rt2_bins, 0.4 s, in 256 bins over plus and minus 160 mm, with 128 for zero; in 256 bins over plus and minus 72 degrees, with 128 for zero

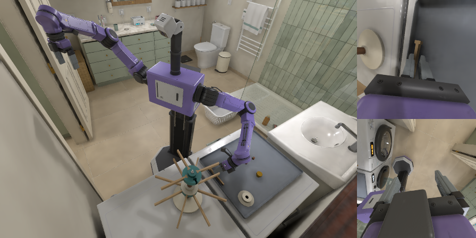R 431 -413 580, 0 0 -100, 0 -100 0, 94. L 303 445 35, 26 -45 -85, -77 44 -47, 16. Base. Camera 910 449 1022, -64 -31 -70, -46 89 4

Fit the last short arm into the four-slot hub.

0 128 128 128 128 128 128 0 129 127 126 128 128 128 212 128 128 128
